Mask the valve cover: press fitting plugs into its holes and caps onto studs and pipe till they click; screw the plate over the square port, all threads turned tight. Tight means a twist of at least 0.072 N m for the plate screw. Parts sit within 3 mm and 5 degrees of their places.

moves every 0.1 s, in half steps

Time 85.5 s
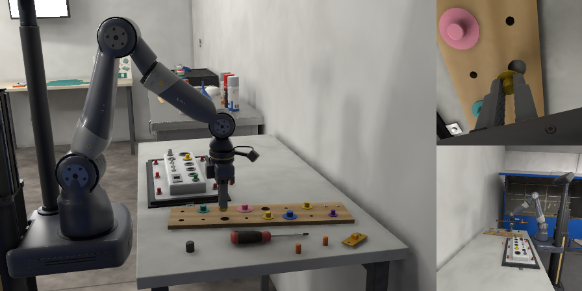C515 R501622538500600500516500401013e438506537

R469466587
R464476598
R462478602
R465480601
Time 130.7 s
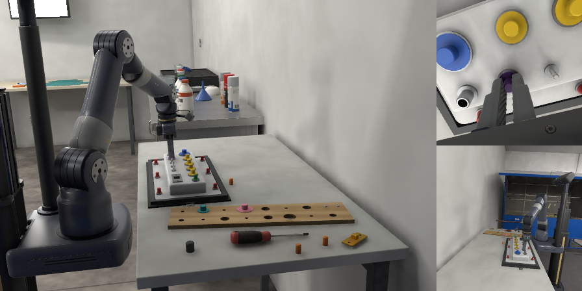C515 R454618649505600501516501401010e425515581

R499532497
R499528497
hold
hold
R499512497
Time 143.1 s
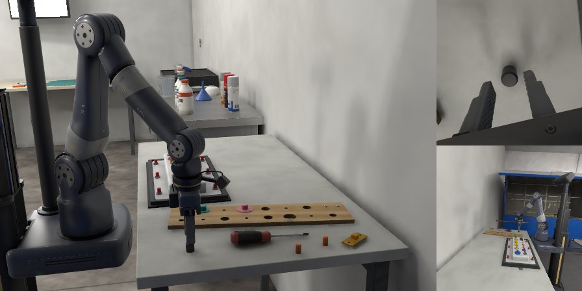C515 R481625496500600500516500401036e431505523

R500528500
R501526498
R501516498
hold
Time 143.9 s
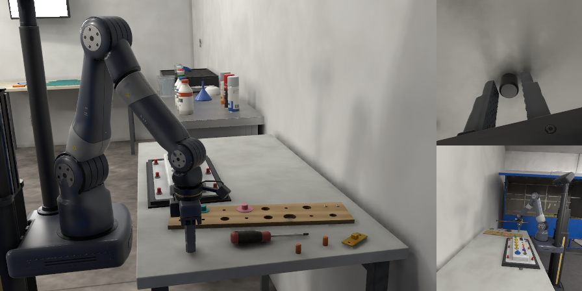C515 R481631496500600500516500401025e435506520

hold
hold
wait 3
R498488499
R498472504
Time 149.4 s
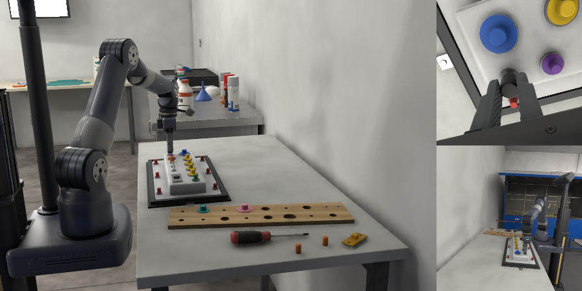C515 R451615662500600500516500401020e426521589

R501526498
R501522498
R501522498
hold
hold
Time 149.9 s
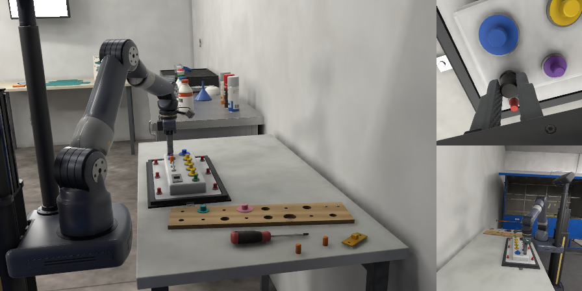C515 R451617662500600501516501401020e426522590

R501510498
R501500498500500500511
R501498498
R501496498500500500500
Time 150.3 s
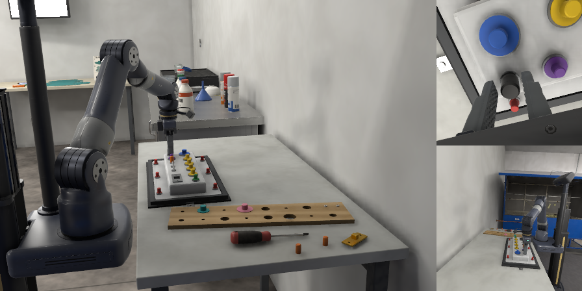C515 R452617662500600500516500401031e426522590

hold
R499494497
R499486497
R501474494
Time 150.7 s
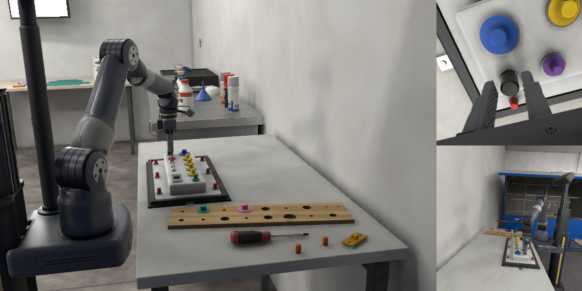C515 R452615662500600500516500401031e426521590

R514466471
R530466446
R543480421
R549494408
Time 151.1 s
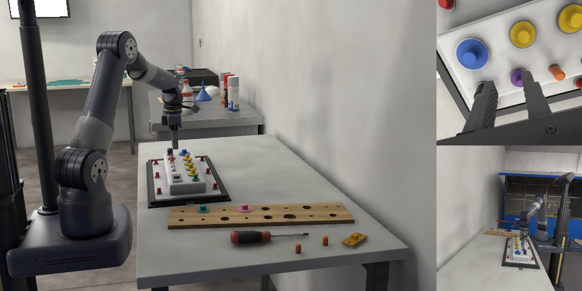C515 R459610649500600501516501401031e427516581

R550502404
R551504403
R551506403
R551504403
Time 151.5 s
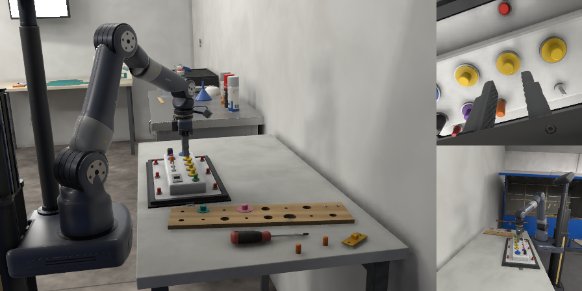C515 R469611631500600501516501401031e429510569

R553504403
R551504403
R550506404
R551504403
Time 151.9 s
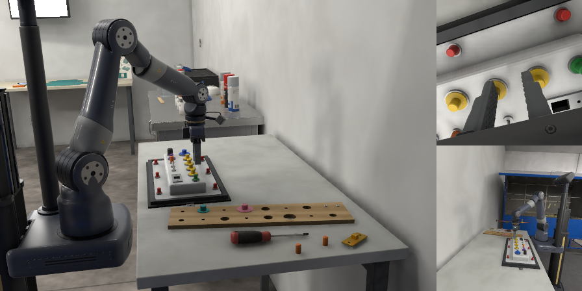C515 R480612611500600500516500401031e431507560

R553504403500500500500
R550506404
R551506403
R551506403
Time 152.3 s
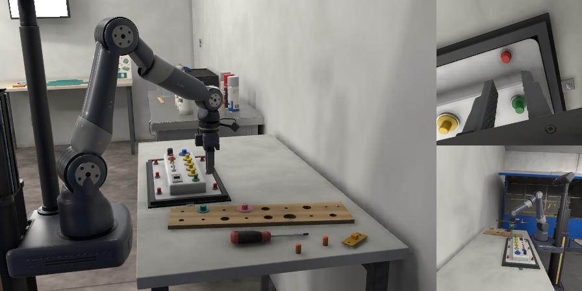C515 R493614587500600501516501401031e434506552

R553506403
R553506403
R552506405
R552506405
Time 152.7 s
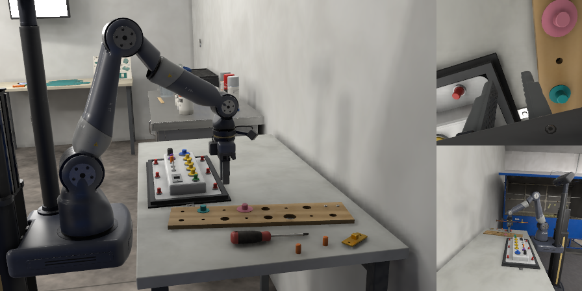C515 R504615567500600501516501401031e439507546

R550506404
R551506403
R552506405
R552506405
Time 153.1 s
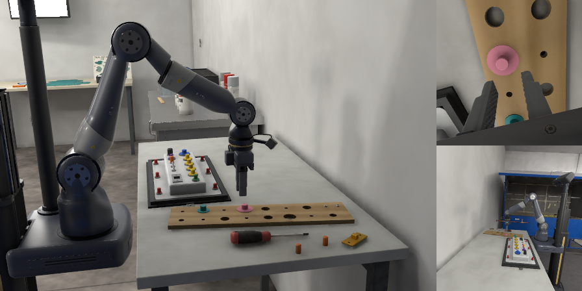C515 R515616548500600500516500401031e446510540

R550506406
R550506404
R552506405
R552506405
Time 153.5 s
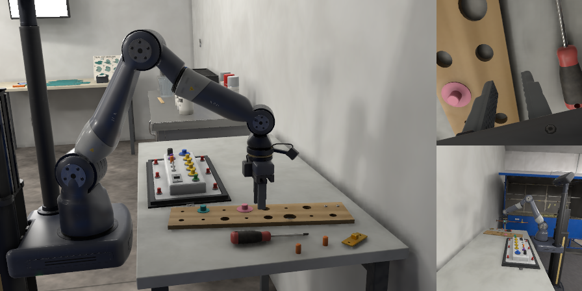C515 R527618525500600500516500401031e455515532

R550506404
R550506404501500498500
R550508404
R550508406
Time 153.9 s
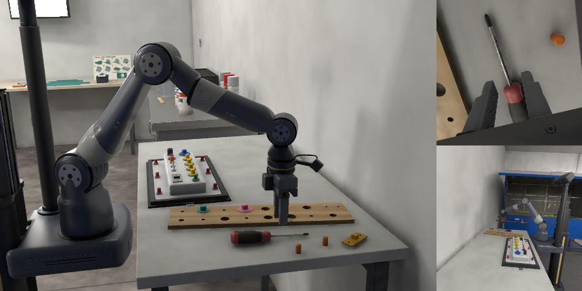C515 R537619507500600501516501401031e464522523

R546510413
R541514424
R526518450
R511518477
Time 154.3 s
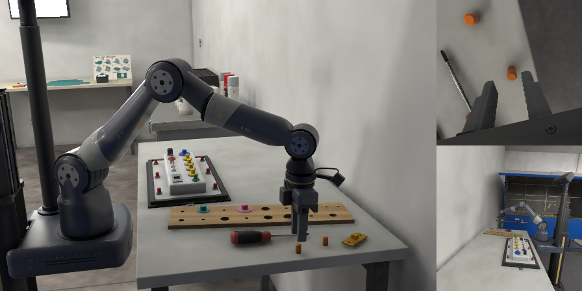C515 R546623491500600501516501401031e472531514

R503510493
hold
R497498501
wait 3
R496498503
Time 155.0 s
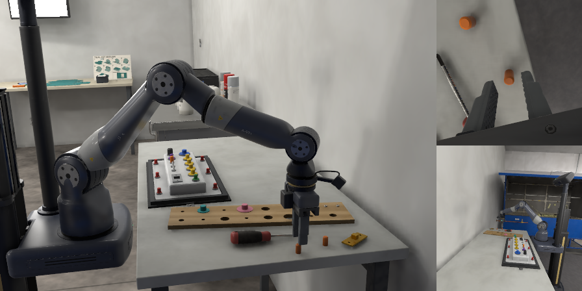C515 R547624491500600500516500401031e472532514

hold
hold
hold
R497512501
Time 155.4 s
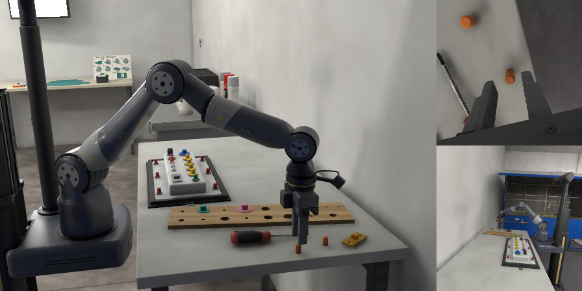C515 R546624491500600500516500401031e472532514

R496524500
R496530500
R498526499
R498516499
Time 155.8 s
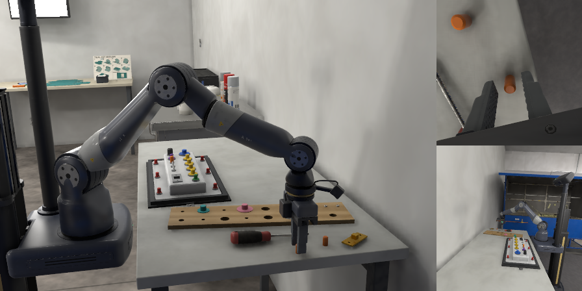C515 R546630491500600500516500401031e474534514

hold
hold
R497498501500500500469
hold
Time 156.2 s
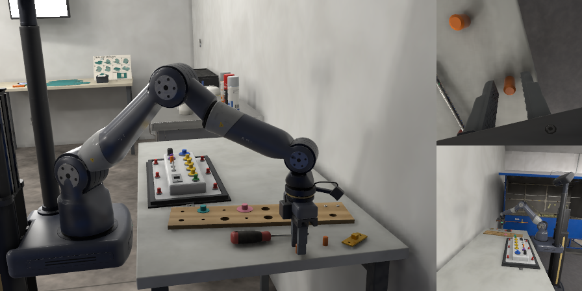C515 R546631491500600500516500401025e474534513

hold
hold
hold
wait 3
R498484499
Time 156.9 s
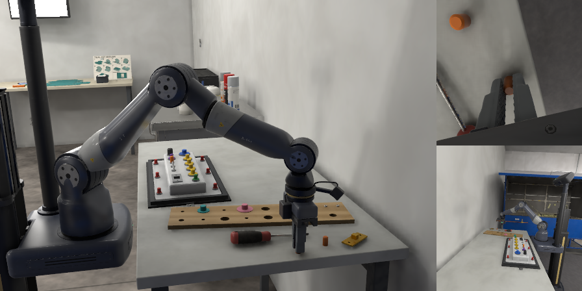C515 R546631491500600500516500401012e474534513

R496470503
R484452519
R468444543
R452452568
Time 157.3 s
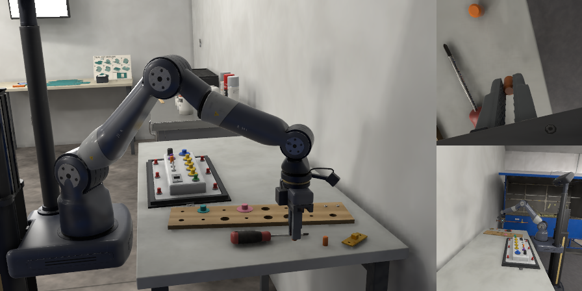C515 R543622495500600500516500401012e469528517

R442470583
R437482590
R433486592
R434488590
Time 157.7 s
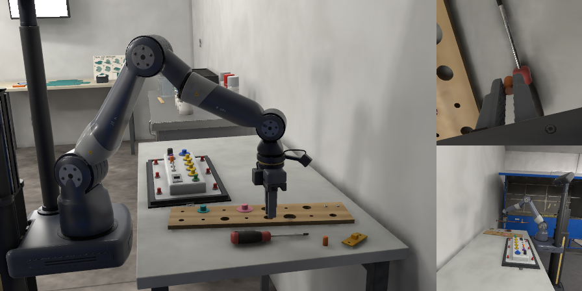C515 R530617514500600500516500401012e457517526

R435488589
R434486590
R437486590
R436488591
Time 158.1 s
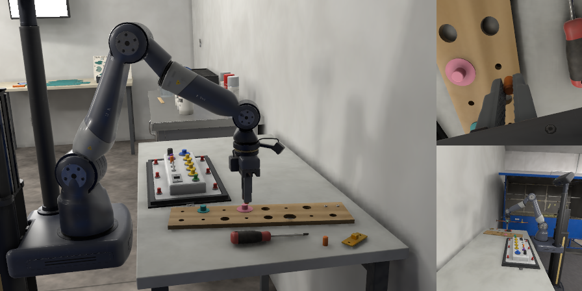C515 R516615534501600500516500401012e446509535

R436488591
R434488590499500502500
R435488589
R437488590
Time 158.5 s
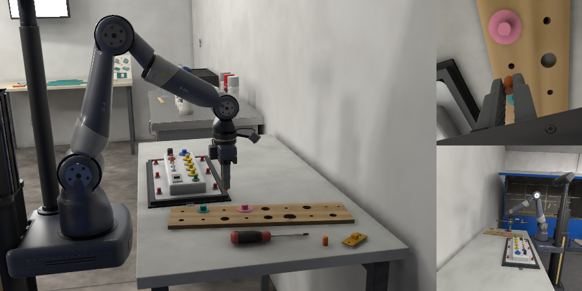C515 R504613551500600499516499401012e434505541

R437488590
R437488590
R437488590
R437488590
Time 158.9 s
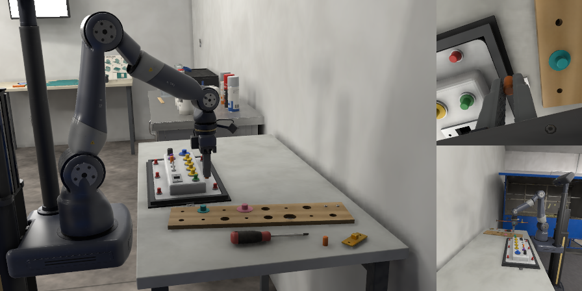C515 R488610573500600499516499401012e425503544

R440488589
R437488590
R436488591
R439488590
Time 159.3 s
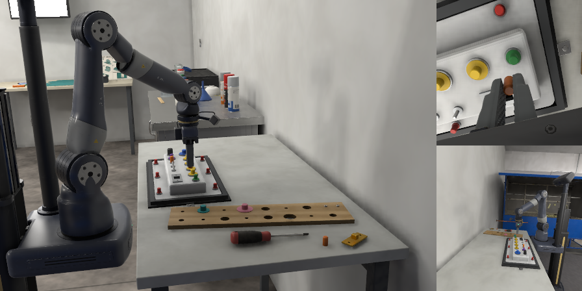C515 R474608593500600500516500401012e421503547

R440488589
R441492585
R448498575
R467508551
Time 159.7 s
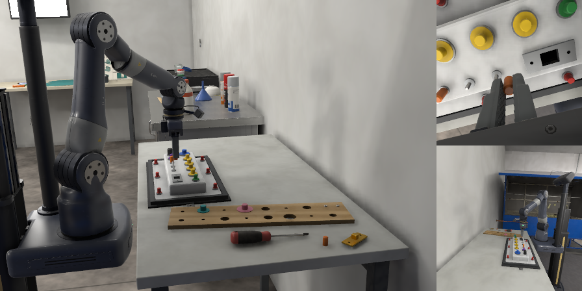C515 R461606610500600500516500401012e419503553

R483516525
R496512509
R500502500500500500500
hold
hold
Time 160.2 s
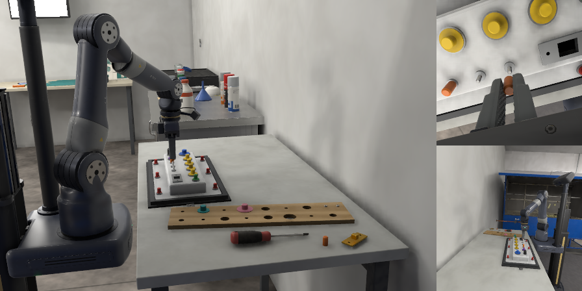C515 R459609614500600500516500401012e420504555

hold
hold
R502500496
hold
R502500496
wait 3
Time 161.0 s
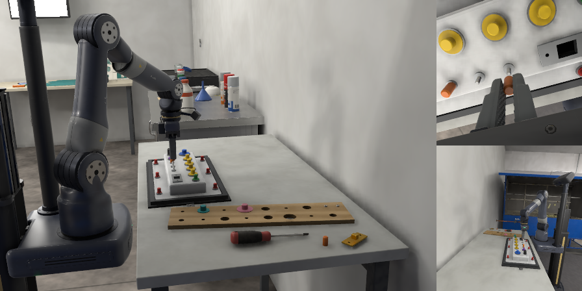C515 R460609614500600500516500401012e420504555

R501508498
R501518498
R500524500
R501524498
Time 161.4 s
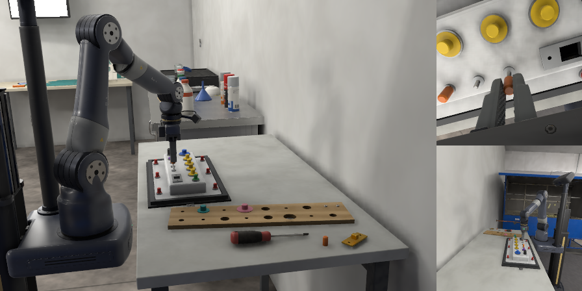C515 R460611614500600500516500401012e421505557

R499526497
R499528497
R500526500
R501520498
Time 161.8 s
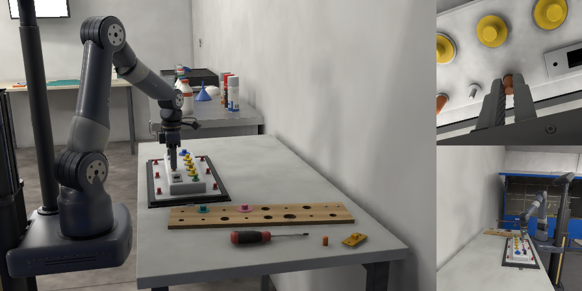C515 R460617614500600500516500401012e423506560

R499516497
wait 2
R499508497
R499500497499500502511
R499498497
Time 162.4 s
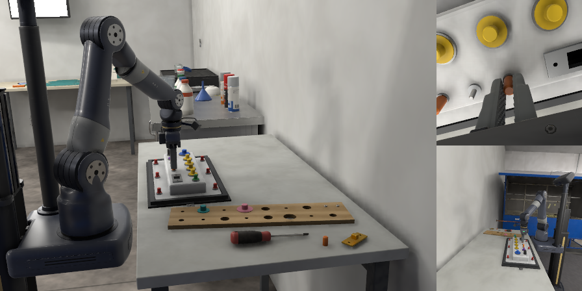C515 R460617614500600500516500401015e423506560

R501498498500500500500
hold
R500496500
R498484499
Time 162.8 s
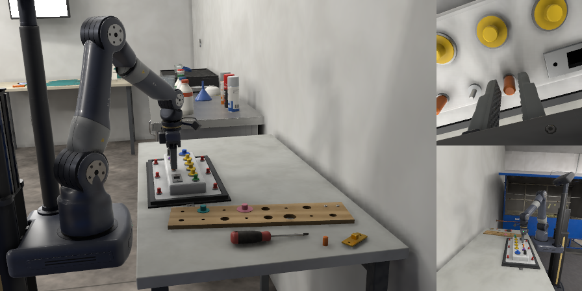C515 R460617614500600500516500401023e423506560

R503472495
R522466473
R545468448
R562482430
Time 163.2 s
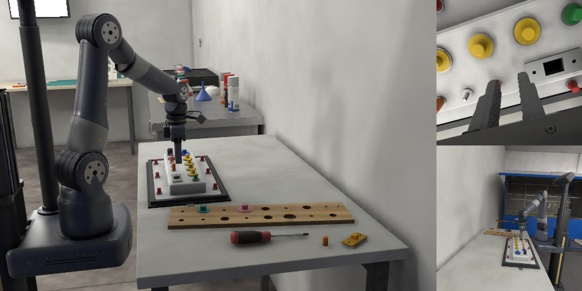C515 R466610607500600500516500401023e422504554

R572498419500500500505
R576506417
R576508415
R575508414
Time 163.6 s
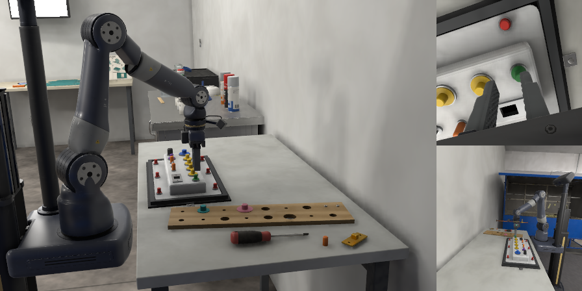C515 R482612589499600500516500401028e426504550

R574508416
R576508415
R576508415
R576508415501500498500
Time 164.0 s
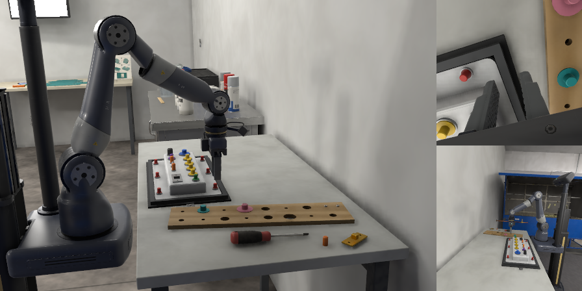C515 R499613571500600500516500401028e434506547

R576510415
R576510415
R576508417
R576508415
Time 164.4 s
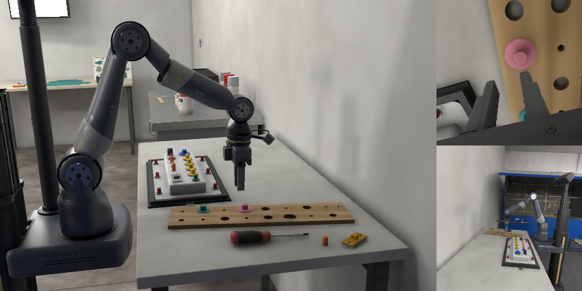C515 R515615553500600501516501401028e445509542

R576510417
R576510417
R576508417
R574508416
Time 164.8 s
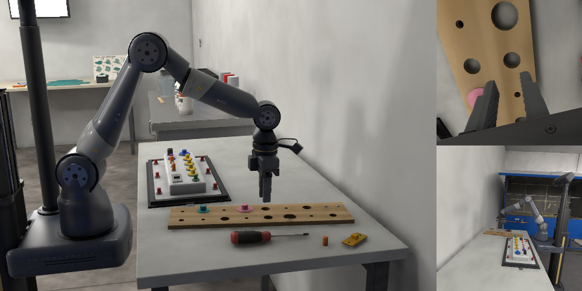C515 R530617537500600500516501401028e457516536

R574508416
R575508418
R576508417
R573508417
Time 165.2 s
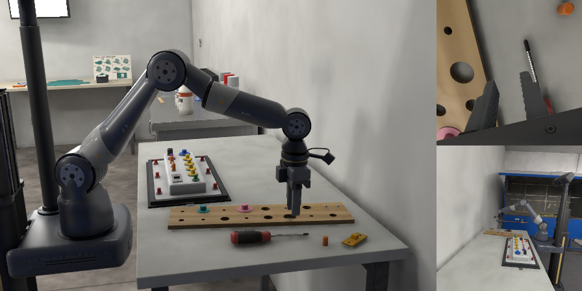C515 R549619517500600500516500401028e470527528

R572508419
R568512424
R559514433
R539518456
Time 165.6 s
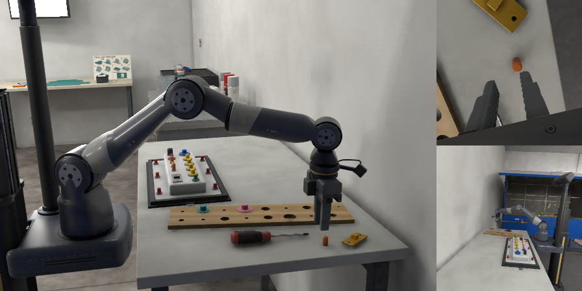C515 R562621503499600500516500401028e482543519

R519520478
R506512492
hold
hold
hold
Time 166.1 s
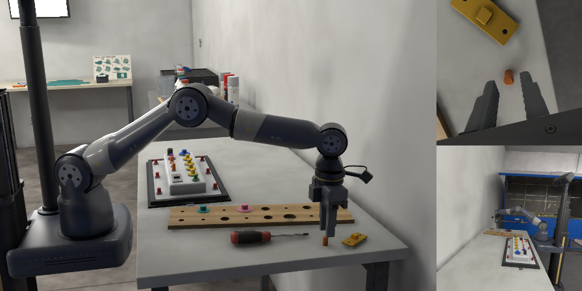C515 R565624500500600500516500401028e484547517

hold
R497498501
R496498503
R496498503
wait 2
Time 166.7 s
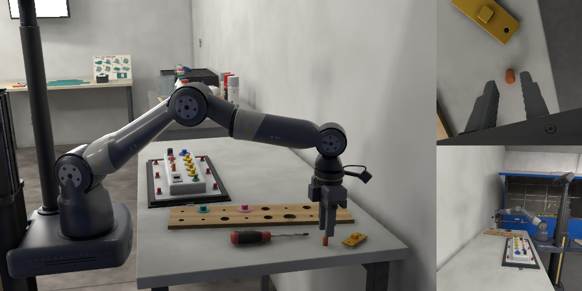C515 R564624500500600500516500401028e484547518

R496508498
R496520498
R496528498
R497526501
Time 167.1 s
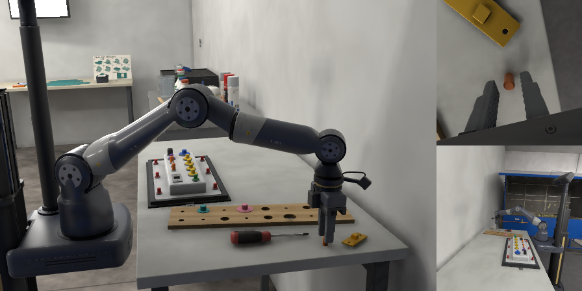C515 R564629500500600500516500401028e484548517

R497516501
hold
R498498499
R498496499500500500472
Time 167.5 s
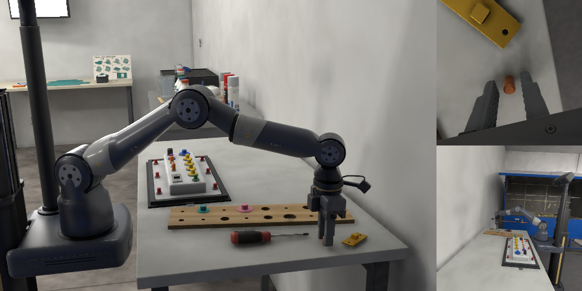C515 R564630500500600500516500401028e485548517

hold
hold
hold
hold
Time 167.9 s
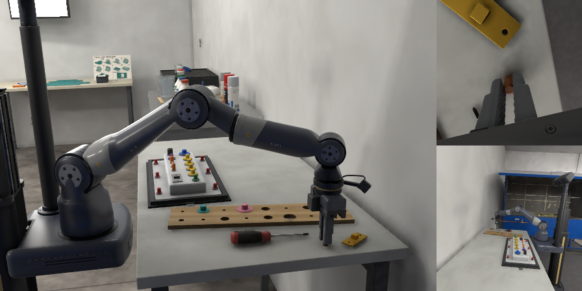C515 R564630500500600500516500401012e485548517

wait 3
R498486499
R496470503
R482450520
R465442541
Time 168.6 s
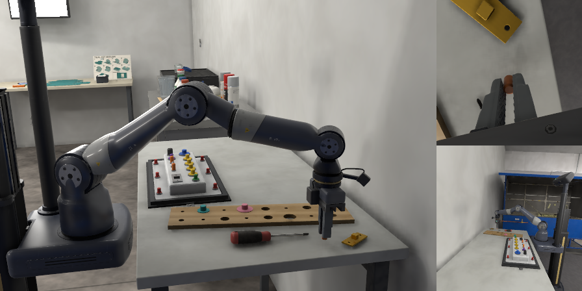C515 R563626500500600500516500401012e483544518

R446452561
R434472577
R426482584
R425486586
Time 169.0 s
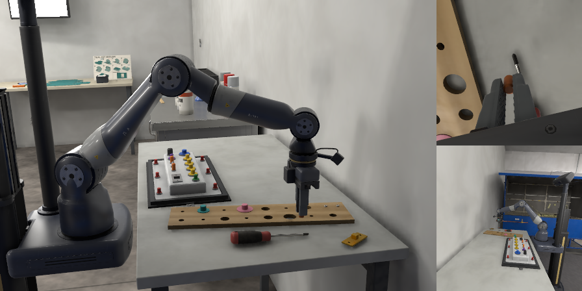C515 R549617517500600500516500401012e471528527

R426488584
R425486586
R426486584
R426488584
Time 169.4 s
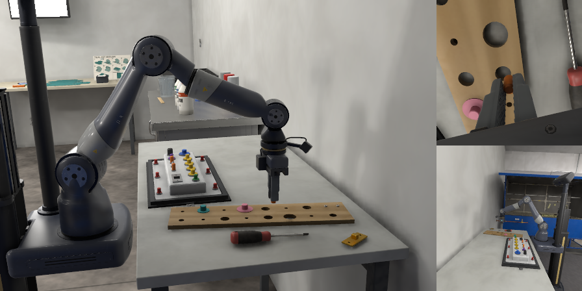C515 R534615535500600500516500401012e459517535

R425488586
R425488586
R427488583
R426488584
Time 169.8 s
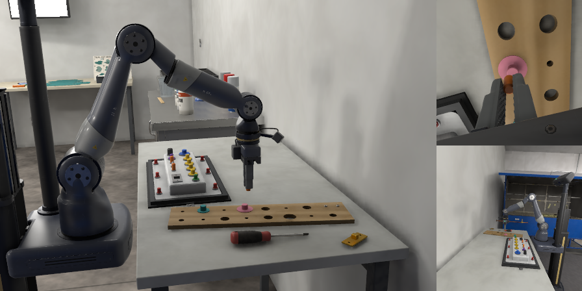C515 R518613554500600500516500401012e447510542

R426488584
R426488584
R426488584
R428488585
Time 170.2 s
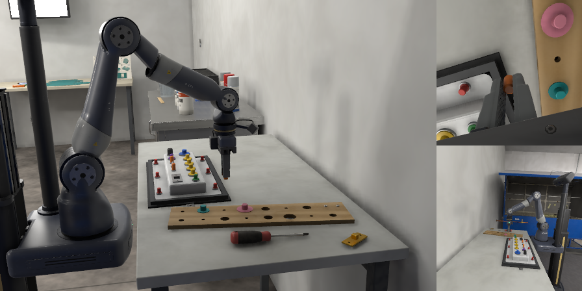C515 R502611572501600500516500401012e436506547

R428488585
R426488584
R429488583
R429490583
